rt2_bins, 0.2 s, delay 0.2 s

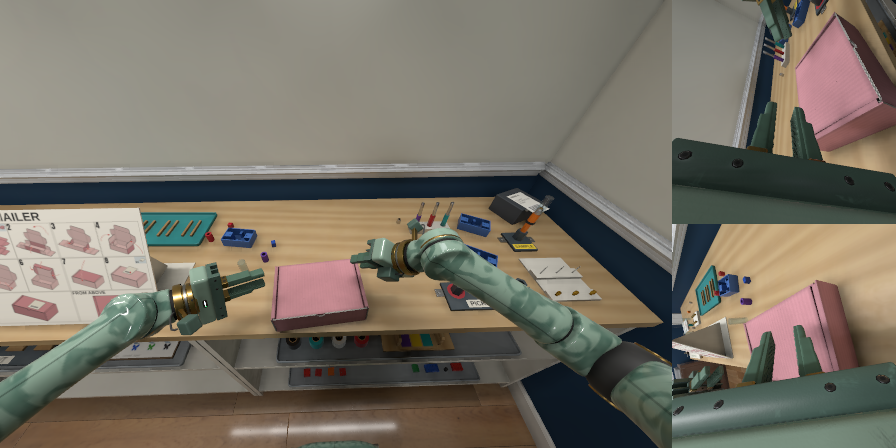R 481 -74 148, 45 59 -67, 3 -76 -65, 23. L 430 160 163, 48 -85 -22, -28 9 -96, 18. Base. Head -2 43. Camera 144 -3 592, 73 -3 -68, -3 -100 0

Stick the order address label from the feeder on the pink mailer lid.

0 136 88 132 153 122 114 190 128 128 128 128 128 128 213 128 128 128 128 128
